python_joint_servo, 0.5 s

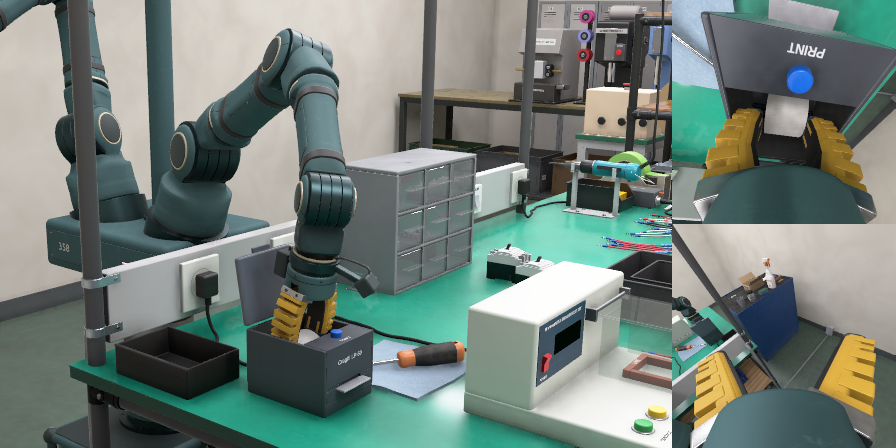R joints -17 -19 -6 138 71 24 78, 411 -89 424, 65 69 -32, 72 -69 -4, 87. L joints 72 36 20 75 -18 65 -139, 349 665 89, 0 -21 -98, 100 0 0, 46. Torso joints 116. Camera 1258 1426 517, -77 -60 -23, -61 79 1
right.servo_j([-0.292, -0.339, -0.105, 2.410, 1.244, 0.417, 1.367])
right.gripper.move(0.087)
left.servo_j([1.251, 0.628, 0.351, 1.314, -0.315, 1.126, -2.423])
left.gripper.move(0.046)
torso.move(0.116)

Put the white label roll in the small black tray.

left.servo_j([1.249, 0.653, 0.343, 1.337, -0.324, 1.079, -2.415])
left.gripper.move(0.044)
